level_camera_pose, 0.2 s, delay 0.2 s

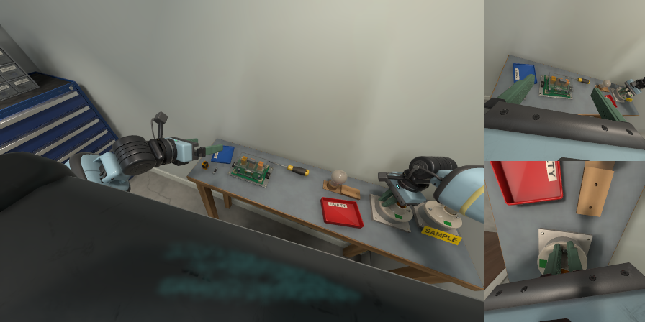R 556 577 294, 0 100 -1, 4 1 100, 13. L -117 362 387, 61 45 66, 79 -28 -55, 110. Base. Camera 641, 0 75 66, 100 0 0
R639644323500600499504501600013 L471590347561545566579472445110 B500500500

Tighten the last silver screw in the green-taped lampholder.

R639644323500600499453501588013 L471590347561544566579473445110
